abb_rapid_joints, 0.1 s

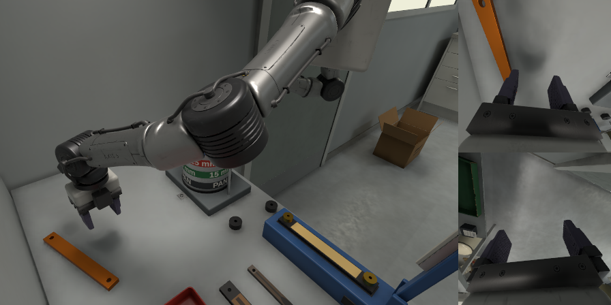R joints -15 15 -30 127 6 -106 34, 239 -140 67, 0 0 -100, 0 -100 0, 94. L joints 28 68 -51 79 74 -67 -18, 431 565 91, 0 0 -100, -42 -91 0, 54. Torso joints 480. Base. Camera 25 907 593, 24 -79 -56, -94 -33 6
T_ROB_R: MoveAbsJ [-14.9,15.5,-29.7,127.0,5.8,-106.3,34.4], vmax, fine, tool0;
T_ROB_R: g_MoveTo 94.0;
T_ROB_L: MoveAbsJ [27.8,67.7,-50.8,79.0,73.5,-66.5,-17.9], vmax, fine, tool0;
T_ROB_L: g_MoveTo 54.3;
Set_torso [480.2];
Set_base [0.0,0.0,0.0];

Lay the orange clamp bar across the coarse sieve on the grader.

T_ROB_L: MoveAbsJ [30.4,62.6,-49.6,63.4,74.8,-66.2,-21.6], vmax, fine, tool0;
Set_base [0.0,-0.1,0.0];
